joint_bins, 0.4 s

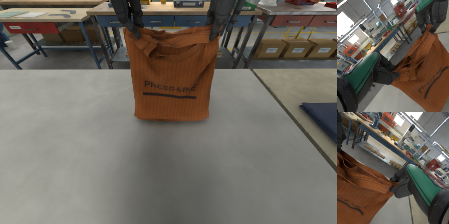R joints 97 42 -54 116 50 -94 61, 558 -110 315, 33 8 -94, 94 -2 33, 3, tips 11 35 124, 22 51 126, 4 54 128, -13 46 121, -28 49 110. L joints 110 51 -70 110 75 -66 35, 566 83 315, 28 -16 -95, -83 45 -32, 0, tips 23 -37 124, 22 -53 127, 4 -49 125, -11 -43 119, -28 -49 109. Torso joints 179. Base. Head 0 36. Camera 177 0 421, 68 0 -74, 0 -100 0

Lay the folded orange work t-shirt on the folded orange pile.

122 127 124 120 120 139 125 0 128 128 128 128 128 128 128 128 128 128 128 128 128 128 128 121 124 125 119 123 136 123 0 128 128 128 128 128 128 128 128 128 128 128 128 128 128 128 128 128 128 128 128 128
